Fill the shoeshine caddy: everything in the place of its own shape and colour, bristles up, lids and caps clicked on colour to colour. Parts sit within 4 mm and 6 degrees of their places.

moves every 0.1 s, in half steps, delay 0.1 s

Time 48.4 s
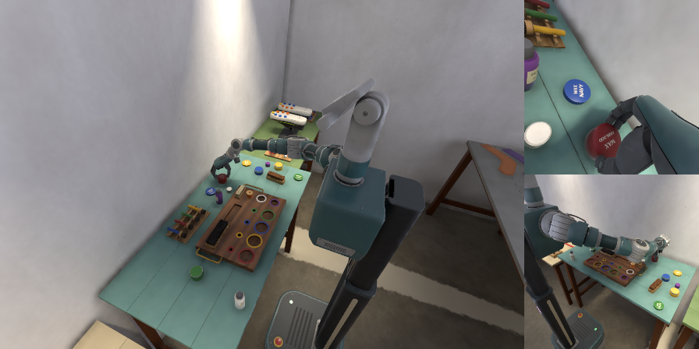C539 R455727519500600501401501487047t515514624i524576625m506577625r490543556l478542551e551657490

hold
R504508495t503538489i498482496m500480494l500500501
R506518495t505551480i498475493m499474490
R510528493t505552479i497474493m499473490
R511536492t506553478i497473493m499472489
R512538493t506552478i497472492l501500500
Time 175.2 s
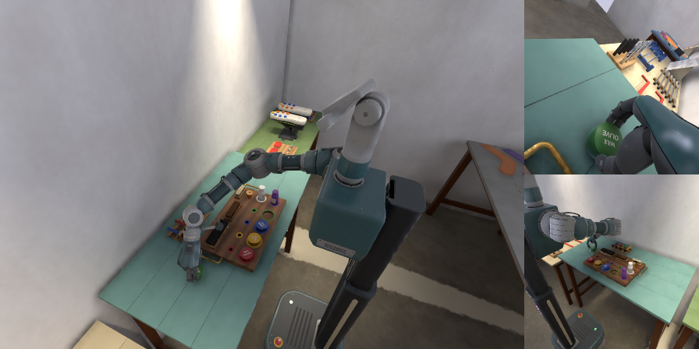C539 R447728379499600500496500400046t515516624i524577625m506578625r490543556l478542551e505650450

R510534503r500501499
R508532504l500500499
hold
R507522502
R503508500
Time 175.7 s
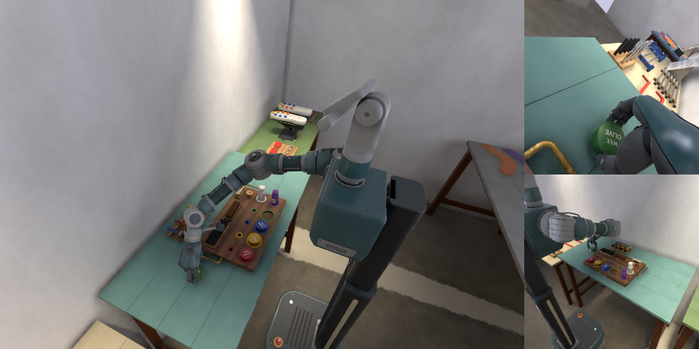C539 R447729379498600499496499400045t514517624i524577625m504578625r490543556l478542551e505651450

R499490498e494486499
R499476498
R500466497
R503474498
hold
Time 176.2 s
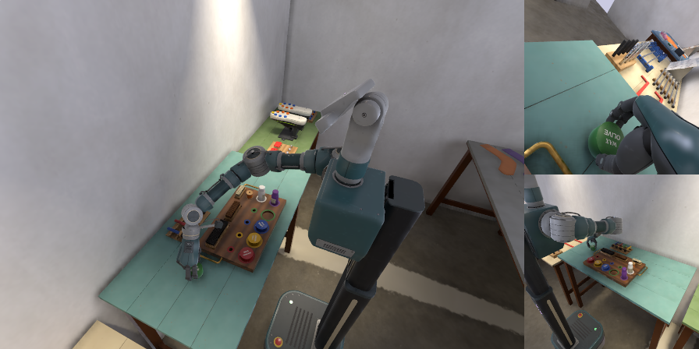C539 R447725379499600500496500400046t515517625i523577625m504578625r490543556l478542551e505648451

hold
R500500497
hold
hold
R506480501500498500500t504547481i498475494m501476492
R510460507500496500500t503543484i498478495m502478494
